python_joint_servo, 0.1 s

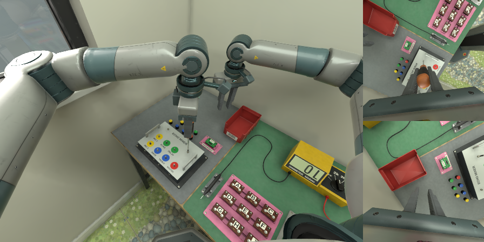R joints 85 51 -88 103 -94 89 -128, 605 -312 124, 1 0 -100, 1 100 0, 30. L joints 89 2 -83 107 -89 97 -5, 454 -110 194, 0 0 -100, -94 33 0, 29. Torso joints 702. Base. Head -12 49. Camera 133 -18 624, 64 -13 -76, -21 -98 0
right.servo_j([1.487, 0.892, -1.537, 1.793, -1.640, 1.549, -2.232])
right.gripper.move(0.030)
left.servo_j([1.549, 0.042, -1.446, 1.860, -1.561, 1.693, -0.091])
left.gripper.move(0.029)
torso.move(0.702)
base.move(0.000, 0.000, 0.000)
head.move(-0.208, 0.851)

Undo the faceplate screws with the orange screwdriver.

left.servo_j([1.548, 0.038, -1.445, 1.852, -1.560, 1.696, -0.742])
left.gripper.move(0.000)
head.move(-0.206, 0.851)
